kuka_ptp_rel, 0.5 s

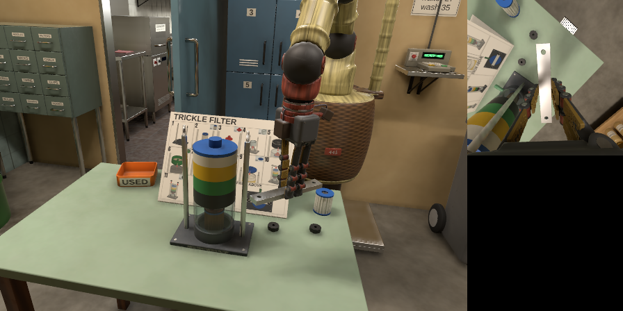R joints 19 35 26 74 0 46 39, 663 -224 211, -1 0 -100, 85 52 -1, 27. Torso joints 302. Camera 1337 -331 572, -92 -3 -40, -5 100 4

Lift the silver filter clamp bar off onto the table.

PTP_REL {A1 -0.13, A2 10.51, A3 2.82, A4 -5.03, A5 0.22, A6 -8.10, A7 -4.79}
GRIP(17.3)
